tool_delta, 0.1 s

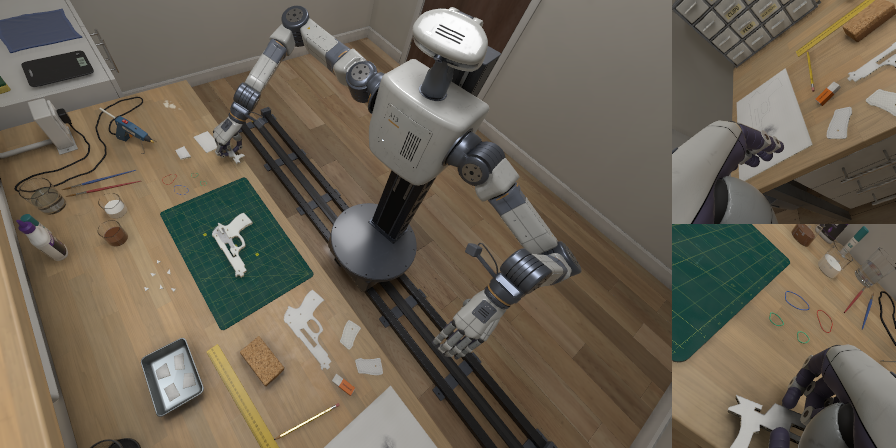R -283 919 856, 0 100 0, -77 0 -64, 9, tips 17 29 107, 18 63 108, 6 44 68, -10 41 60, -21 41 55. L 373 759 206, 0 100 0, 70 0 71, 96, tips 15 12 123, 21 -106 124, 4 -106 125, -13 -107 122, -28 -104 102. Base. Camera 948, 10 84 53, 99 -12 0

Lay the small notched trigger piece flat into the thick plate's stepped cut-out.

R500500490500500500491t500503499i501496498m500500498r500500500l500500499 B500500500
